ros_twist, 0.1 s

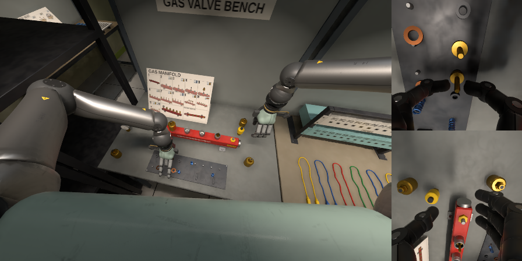R 517 -291 178, -1 1 -100, -100 -2 1, 55, tips 0 -37 144, 23 35 146, 0 36 147, -23 36 147. L 397 153 31, 0 0 -100, 98 -17 0, 17, tips 0 19 129, 23 -103 129, 0 -16 130, -23 -102 129. Base. Head 2 57. Camera 126 2 748, 54 2 -84, 4 -100 0

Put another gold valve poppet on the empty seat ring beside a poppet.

right_twist: {linear: {x: 0.000, y: 0.000, z: 0.000}, angular: {x: 0.00, y: 0.00, z: 0.00}}
right_gripper: {position: 0.055}
right_thumb: {thumb_x: 0.000, thumb_y: 0.000, thumb_z: 0.000}
right_index: {index_x: 0.000, index_y: 0.000, index_z: 0.000}
right_middle: {middle_x: 0.000, middle_y: 0.000, middle_z: 0.000}
right_ring: {ring_x: 0.000, ring_y: 0.000, ring_z: 0.000}
left_twist: {linear: {x: 0.000, y: 0.000, z: 0.000}, angular: {x: 0.00, y: 0.00, z: 0.00}}
left_gripper: {position: 0.013}
left_thumb: {thumb_x: 0.000, thumb_y: -0.034, thumb_z: -0.001}
left_index: {index_x: 0.000, index_y: 0.000, index_z: 0.000}
left_middle: {middle_x: 0.000, middle_y: 0.027, middle_z: 0.002}
left_ring: {ring_x: 0.000, ring_y: 0.000, ring_z: 0.000}
cmd_vel: {linear: {x: 0.000, y: 0.000}, angular: {z: 0.00}}
head: {pan: 0.00, tilt: 0.00}
